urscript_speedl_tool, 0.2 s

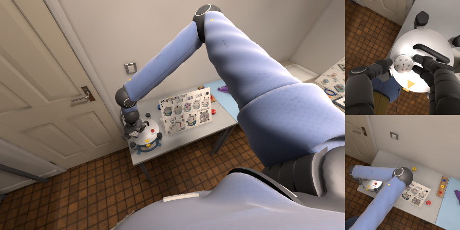R -249 718 438, -20 96 20, 68 -1 73, 52, tips 0 -37 176, 15 36 178, -15 38 178. Base. Head -19 50. Camera 907, 0 77 63, 100 0 0

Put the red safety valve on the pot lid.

speedl(in_tool([0.000, 0.000, 0.000, 0.00, 0.00, 0.00]), a=5)
rq_move(151)
set_thumb([0.000, -0.001, 0.005])
set_index([0.000, 0.000, 0.000])
set_middle([0.000, -0.005, 0.000])
set_base([0.000, 0.000, 0.00])
set_head([0.00, 0.00])
